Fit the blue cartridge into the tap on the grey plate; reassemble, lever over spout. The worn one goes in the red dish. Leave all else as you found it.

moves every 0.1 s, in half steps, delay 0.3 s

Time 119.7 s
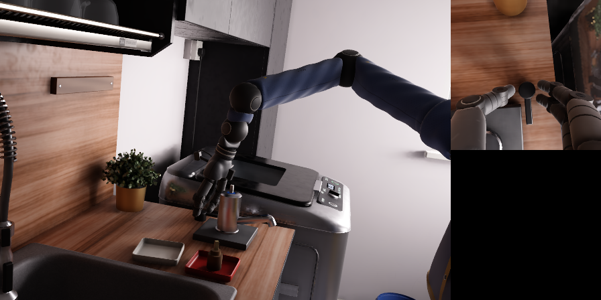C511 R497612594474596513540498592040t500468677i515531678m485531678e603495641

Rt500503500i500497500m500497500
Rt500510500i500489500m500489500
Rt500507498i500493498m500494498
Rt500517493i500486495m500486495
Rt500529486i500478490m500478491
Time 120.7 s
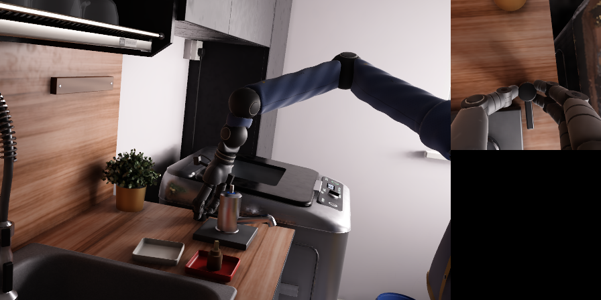C511 R497615594474596513539499592025t500476675i515523677m485523677e603497641

hold
R501494498
R501486498
R502470496
R506442492
R510416487e516462494
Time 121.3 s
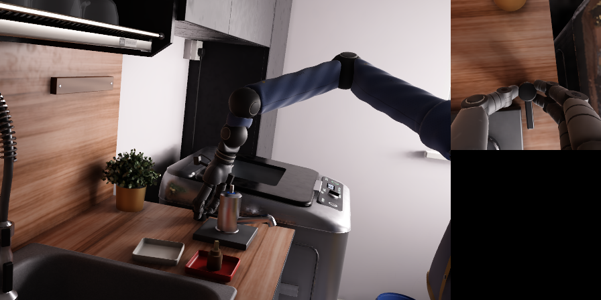C511 R497614594474596513539499592025t500476675i515524678m485524678e603496641

R516402476501500498500t500522491i500481493m500481493e517452490
R521404465t500525489i500478492m500478492e514454488
R529410456t500529487i500476491m500476491e512458488
R535416447501502498500t500530486i500475490m500475490e509456484
R543426438
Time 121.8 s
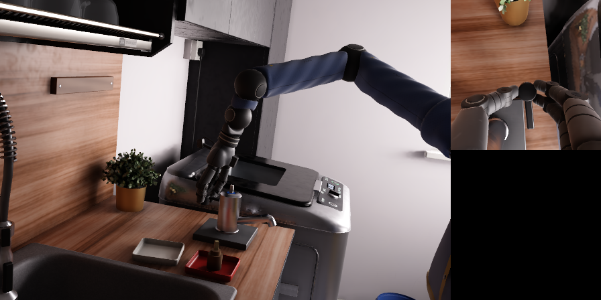C511 R498598591474596513539499592025t500476675i515524678m485524678e606488640

R547436429500500496500e502456479
R551450424e502438468
R549464423500502496500e499438465
R540486441e494468478
R525506461e490496494
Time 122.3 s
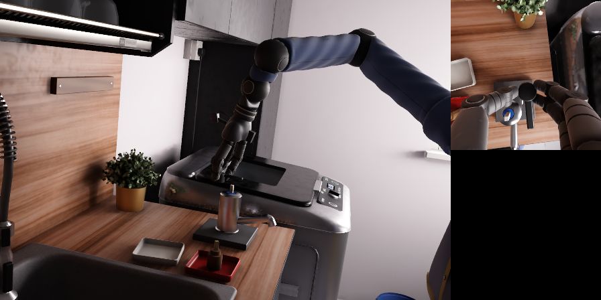C511 R508578578475596513540498592024t500477675i515523677m485523678e609476636

R512512481e493506501
Rt500525489i500479492m500479492
Rt500520492i500482494m500483494
hold
hold
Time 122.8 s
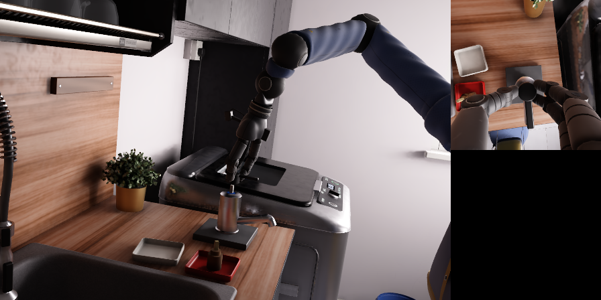C511 R516575565476596514541497591024t500477675i515523677m485523678e607467630

hold
R501500498
R503504497
R503508497
R502510496
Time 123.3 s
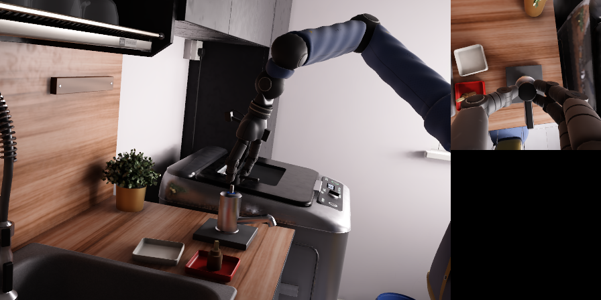C511 R516575565477596513541497591025t500476675i515523678m485524678e607467630

R502510496
R502508496
R503508497t500522491i500481493m500481493
R503510497t500525489i500478492m500479492
R503510497t500528487i500476490m500476490
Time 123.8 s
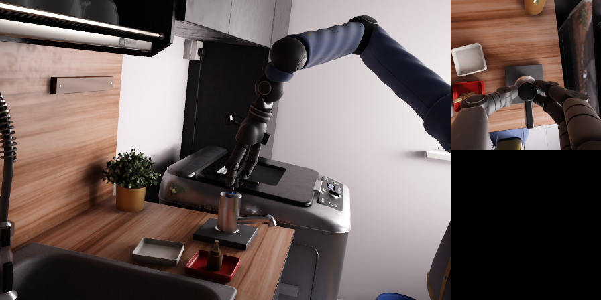C511 R516578565477596513541497591025t500476675i515523677m485523678e607468630

R503510497t500530486i500475490m500475490
R503510497
R503508497
R503504497
hold
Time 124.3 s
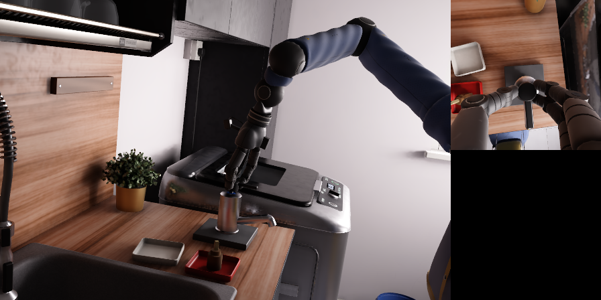C511 R516581565477596513541497591024t500476675i515523677m485523677e606470631

hold
R503502497
R503498497t500523490i500481493m500481493
Rt500508497i500493498m500493498
R503498497t500499500i500501500m500501500
Rt500498500i500502500m500502500
Rt500497500i500503500m500503500
Rt500497500i500504500m500504500
Rt500492500i500508500m500508500
